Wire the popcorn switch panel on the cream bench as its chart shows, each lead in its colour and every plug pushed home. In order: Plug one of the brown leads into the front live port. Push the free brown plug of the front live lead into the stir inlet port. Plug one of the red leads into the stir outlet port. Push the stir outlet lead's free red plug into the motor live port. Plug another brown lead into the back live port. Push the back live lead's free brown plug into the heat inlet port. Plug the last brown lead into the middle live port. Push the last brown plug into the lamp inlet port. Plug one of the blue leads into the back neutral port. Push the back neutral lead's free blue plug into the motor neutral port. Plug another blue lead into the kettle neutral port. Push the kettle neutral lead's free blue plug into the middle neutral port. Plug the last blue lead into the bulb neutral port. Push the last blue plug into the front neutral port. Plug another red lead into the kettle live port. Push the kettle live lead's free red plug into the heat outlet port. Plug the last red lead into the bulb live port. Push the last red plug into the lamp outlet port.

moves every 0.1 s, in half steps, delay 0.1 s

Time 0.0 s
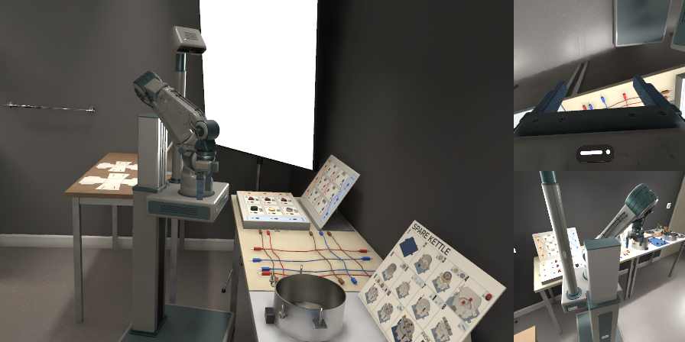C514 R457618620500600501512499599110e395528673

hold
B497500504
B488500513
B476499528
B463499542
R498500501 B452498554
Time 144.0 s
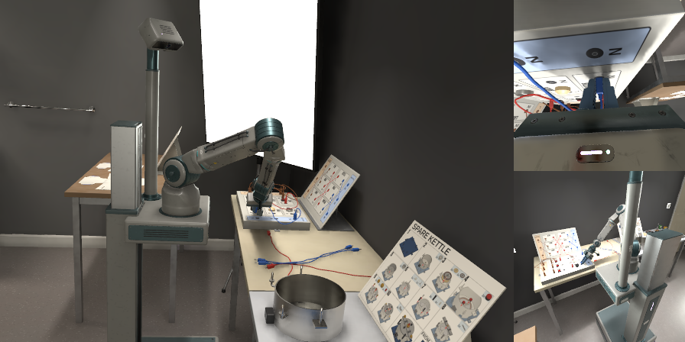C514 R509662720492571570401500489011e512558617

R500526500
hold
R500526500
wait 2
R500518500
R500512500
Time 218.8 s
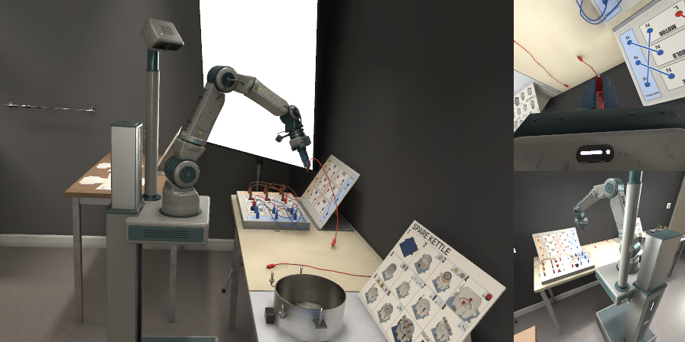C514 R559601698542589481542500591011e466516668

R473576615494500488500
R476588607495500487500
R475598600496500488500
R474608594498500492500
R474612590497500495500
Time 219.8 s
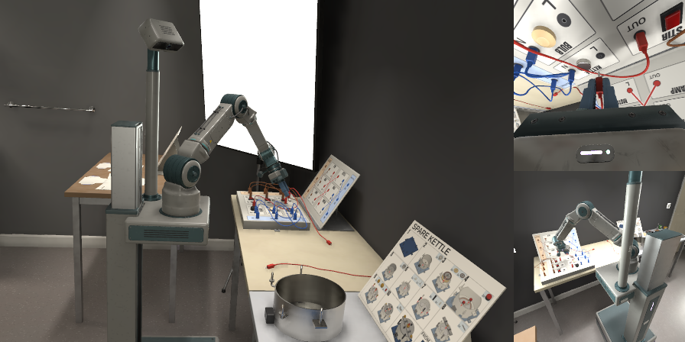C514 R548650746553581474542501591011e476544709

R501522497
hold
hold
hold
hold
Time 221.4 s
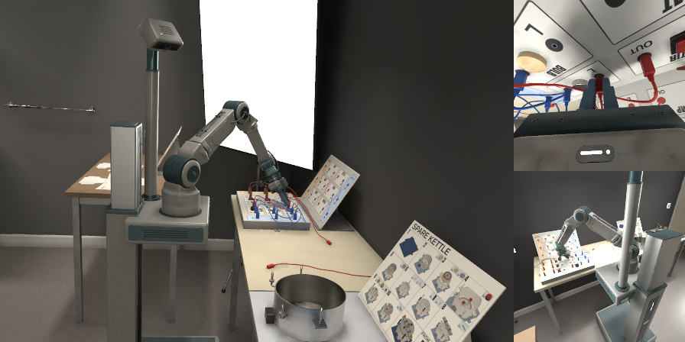C514 R549660746553582476542499591011e479551713

R500530500
hold
hold
R500522500
R500514500
R500506500
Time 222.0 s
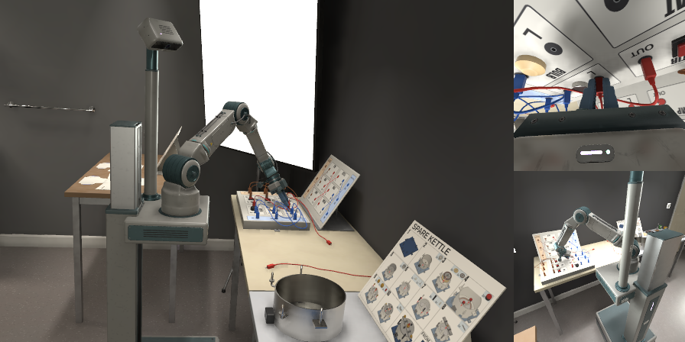C514 R549661746554581475542499591011e479551714

R500500500
R500498500
hold
hold
hold
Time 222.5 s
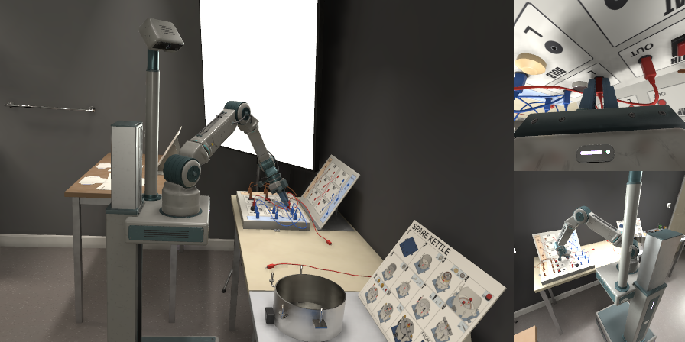C514 R549661746552582476542500591011e480551713

R500498500500500500516
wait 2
R499500498
hold
R497492499
R495482503
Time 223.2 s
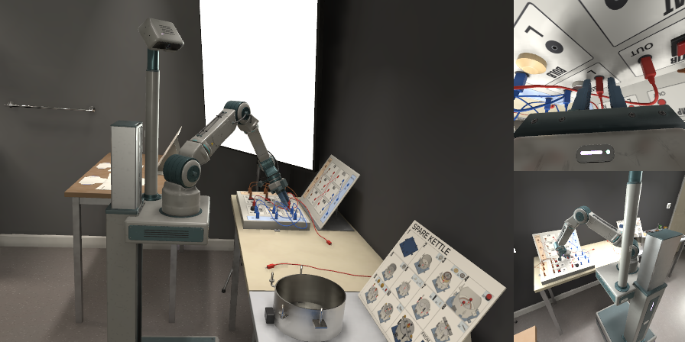C514 R549660746552582476542500591027e480550713

R488466506
R484448508500500500509
R480428510
R481414507502498504500
R488416499506494512500
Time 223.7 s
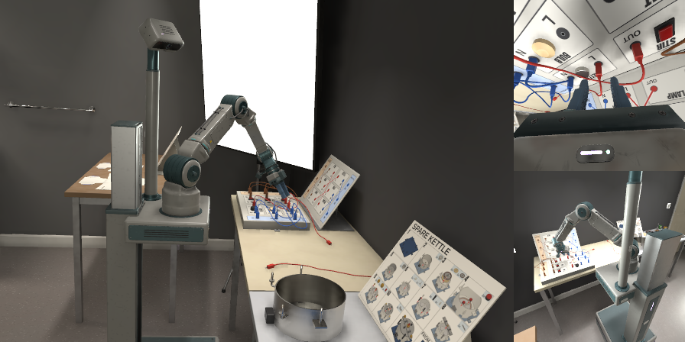C514 R545648748552582476542499591036e476544709

R497430486509490522500
R506460472515486537500
R512486462518480552500
R518502452519476560500
R522508446519470564500
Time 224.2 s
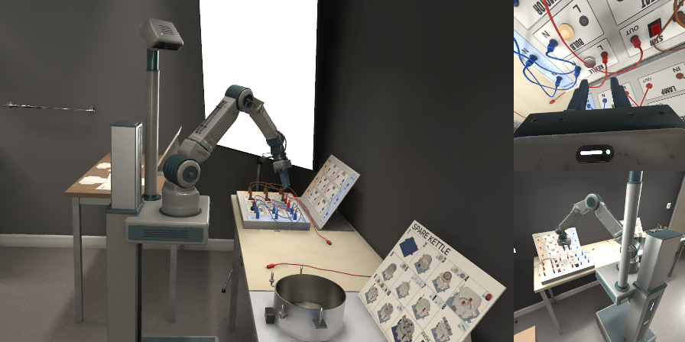C514 R545636742527596491531501595036e482534692

R524514438514462562500
R530516431510454558500
R532520423505448554500
R535520415500442547500
R537520409495438543500
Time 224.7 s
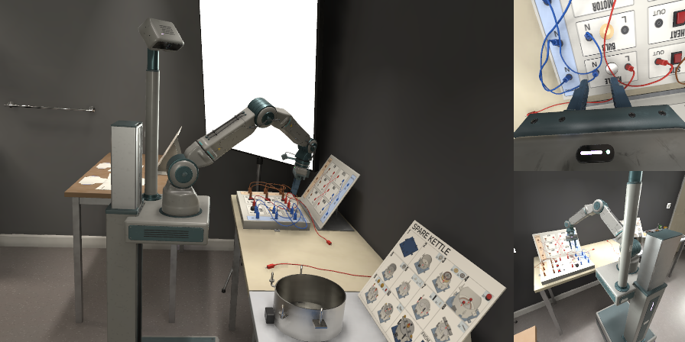C514 R552640725479598498493500600036e505545672

R538520411491434539500
R538520413486432534500e544590507
R538518416483430529500
R539516415481430523500
R539516419479428520500
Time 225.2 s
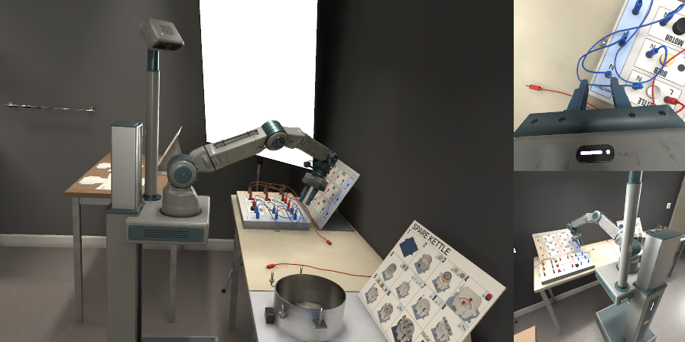C514 R562644703459586469439499579036e518566671

R542518420477428516500
R545518421477426512500
R547520422475426508500
R548522426476426506500
R550526432476426501500
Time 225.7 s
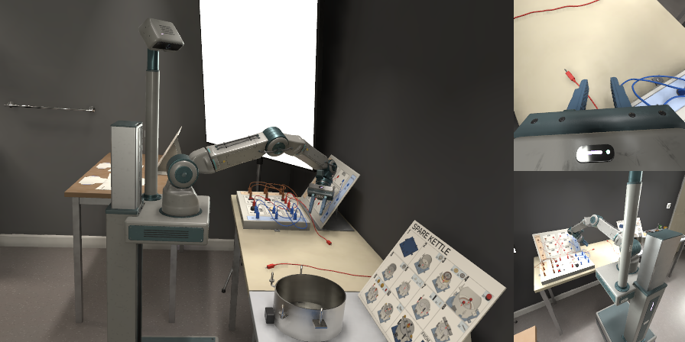C514 R572649683479571433404499529036e520573675

R549528434479428498500e493470486
R544536441483436497500
R540544450487448497500
R530548462491464496500
R519546472494478496500
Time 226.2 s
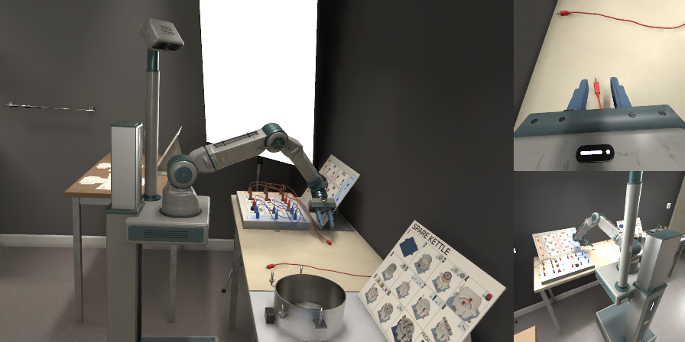C514 R584657668518559421403500477036e519568672

R511536483
R506526490
R504512495
R502504499
R500500500
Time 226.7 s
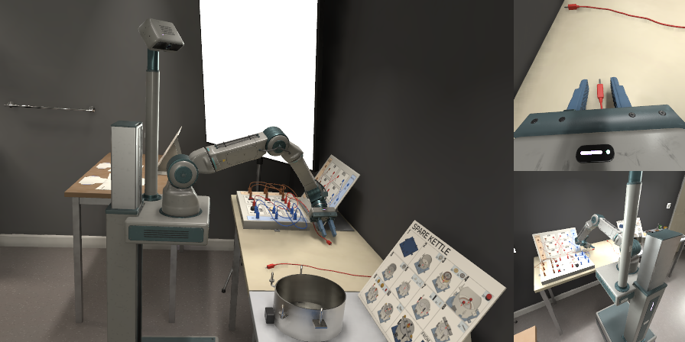C514 R586664664524557422404500471036e520572672

hold
hold
R500508500500500500487
R501518497500502500500
R501528497
R501530497
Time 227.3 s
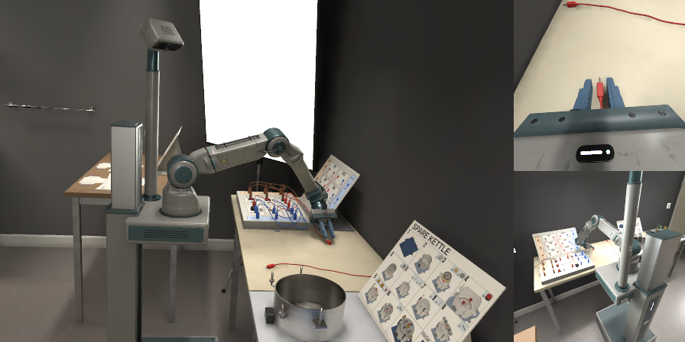C514 R586667664523557421404500472023e520573672

R499526498
R500518500
R500508500
hold
hold
R500502500501500502477
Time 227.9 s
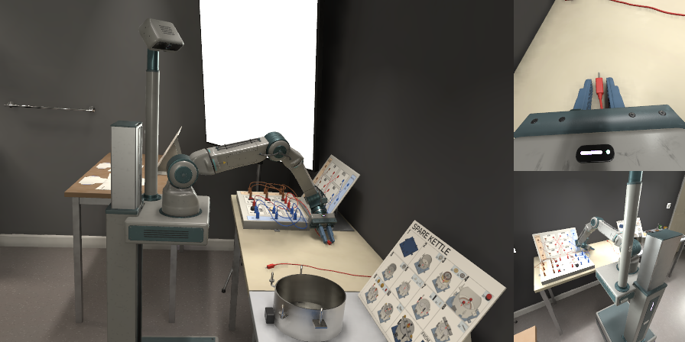C514 R586671664523557421404500472023e521577673

hold
hold
hold
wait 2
R496492502
R495480503500502500500
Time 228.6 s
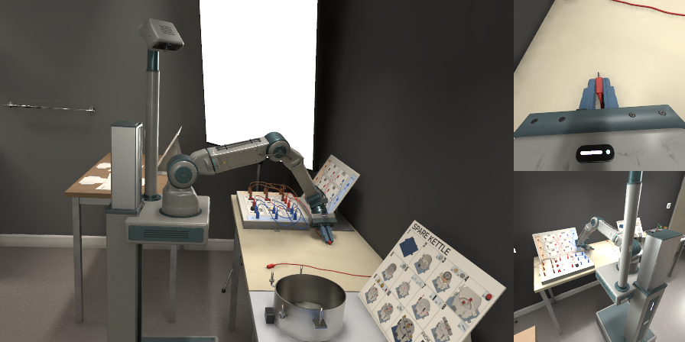C514 R586671664523558422404500472011e522577673

R495458507501502497500e494470492
R494440514504506495500
R491428522511514490500
R489422531519522484500
R485420537527534475500
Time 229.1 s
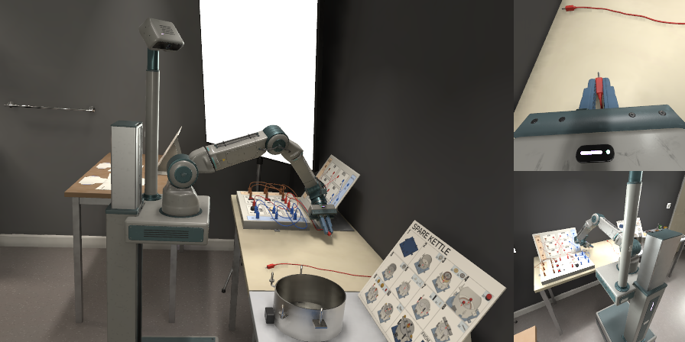C514 R585660667521560423403504476011e519569672

R483424540535544467500
R477430548538548465500
R473438557538548465500
R463450568536546466500
R454464582536544466500e469454500
